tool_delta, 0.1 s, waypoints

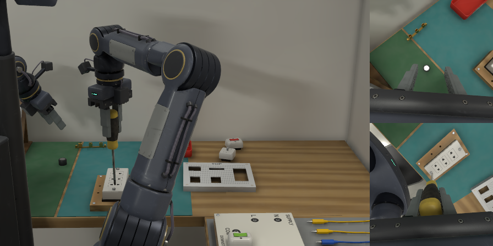R -177 514 1319, 0 100 -1, 55 1 84, 29. L -371 581 1552, 39 84 38, 70 0 -71, 50. Base. Camera 726, 0 35 94, 100 0 0

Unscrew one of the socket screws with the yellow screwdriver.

R502498507499501501471 L500501500500500500500 B500500500
